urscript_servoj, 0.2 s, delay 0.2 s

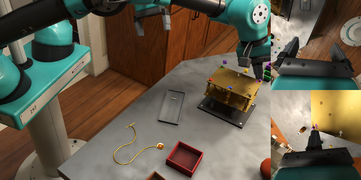R joints -28 68 53 -39 53 -44, 836 89 113, 41 -5 -91, -91 -1 -41, 0. L joints -13 13 135 3 11 94, 469 173 142, 36 -41 -84, -92 -4 -38, 94. Camera 737 -627 564, -30 71 -64, 92 39 1
servoj([-0.4923, 1.1815, 0.9309, -0.6841, 0.9291, -0.7595]) # right
rq_move(255) # right
servoj([-0.2255, 0.2240, 2.3492, 0.0531, 0.1834, 1.6354]) # left
rq_move(0) # left

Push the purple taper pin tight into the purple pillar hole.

servoj([-0.5100, 1.1747, 0.8816, -0.6540, 1.0184, -0.7371]) # right
rq_move(208) # right
servoj([-0.2256, 0.2225, 2.3530, 0.0425, 0.1793, 1.6499]) # left
